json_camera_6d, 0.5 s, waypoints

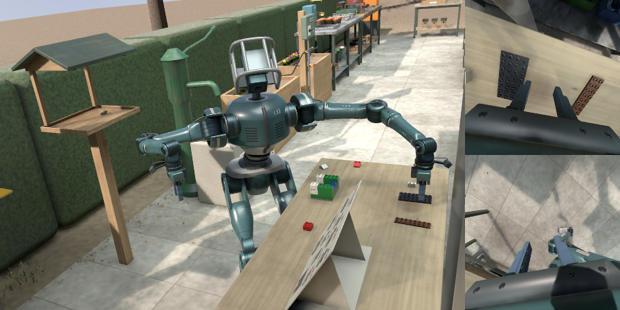R -222 166 1730, 11 92 37, -37 -31 88, 46. L 758 158 1673, 10 92 39, -37 40 -84, 45. Base. Camera 917, -10 -92 -38
{"right": {"position": [-0.222, 0.166, 1.730], "rotation": [-0.921, 0.232, -0.312, -0.374, -0.307, 0.875], "gripper": 0.046}, "left": {"position": [0.758, 0.158, 1.673], "rotation": [0.923, 0.064, -0.380, -0.373, 0.396, -0.839], "gripper": 0.045}, "base": [0.000, 0.000, 0.000]}

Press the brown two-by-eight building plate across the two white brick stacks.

{"right": {"position": [-0.222, 0.165, 1.730], "rotation": [-0.922, 0.231, -0.312, -0.373, -0.307, 0.875], "gripper": 0.046}, "left": {"position": [0.759, 0.158, 1.674], "rotation": [0.923, 0.064, -0.379, -0.372, 0.395, -0.840], "gripper": 0.045}, "base": [0.018, -0.018, -0.104]}
